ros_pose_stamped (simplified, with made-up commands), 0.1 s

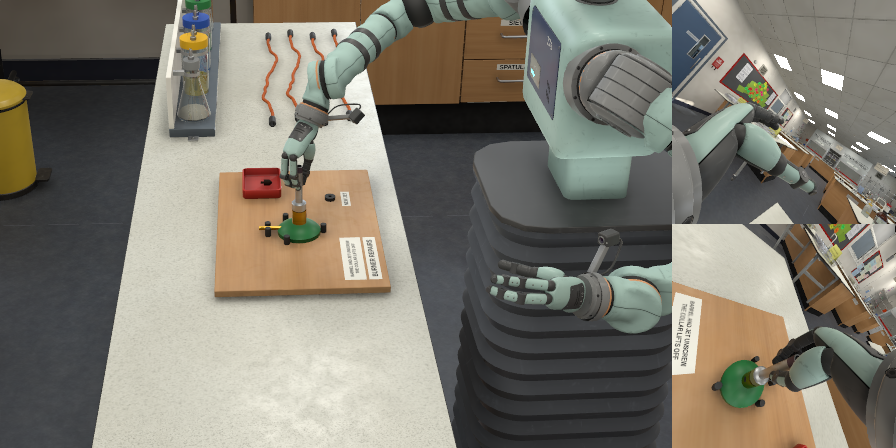R 467 -189 129, -1 -1 -100, 70 71 -2, 5, tips 13 30 104, 20 49 105, 5 48 105. L 233 485 347, 92 -37 11, -32 -90 -30, 81, tips 13 10 103, 18 -89 104, 3 -89 105. Base. Camera 555 1698 1145, -7 -86 -51, -100 8 1
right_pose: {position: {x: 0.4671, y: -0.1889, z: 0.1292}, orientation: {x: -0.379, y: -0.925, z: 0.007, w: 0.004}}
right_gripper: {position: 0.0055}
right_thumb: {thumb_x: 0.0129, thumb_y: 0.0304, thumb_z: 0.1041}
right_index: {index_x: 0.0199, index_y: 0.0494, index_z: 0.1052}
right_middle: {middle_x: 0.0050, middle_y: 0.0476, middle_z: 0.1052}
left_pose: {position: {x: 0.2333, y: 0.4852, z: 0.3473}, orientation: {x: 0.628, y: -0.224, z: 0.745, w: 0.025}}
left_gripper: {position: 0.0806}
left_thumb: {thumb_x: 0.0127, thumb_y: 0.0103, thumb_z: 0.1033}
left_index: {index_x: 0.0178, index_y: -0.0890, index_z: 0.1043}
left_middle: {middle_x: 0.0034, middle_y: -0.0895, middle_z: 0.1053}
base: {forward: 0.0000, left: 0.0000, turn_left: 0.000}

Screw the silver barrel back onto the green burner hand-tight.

right_pose: {position: {x: 0.4668, y: -0.1876, z: 0.1288}, orientation: {x: -0.574, y: -0.819, z: 0.005, w: 0.002}}
right_gripper: {position: 0.0000}
right_thumb: {thumb_x: 0.0141, thumb_y: 0.0426, thumb_z: 0.1000}
right_index: {index_x: 0.0189, index_y: 0.0428, index_z: 0.1025}
right_middle: {middle_x: 0.0048, middle_y: 0.0410, middle_z: 0.1023}
left_pose: {position: {x: 0.2331, y: 0.4849, z: 0.3475}, orientation: {x: 0.628, y: -0.224, z: 0.745, w: 0.025}}
base: {forward: 0.0000, left: -0.0001, turn_left: 0.000}
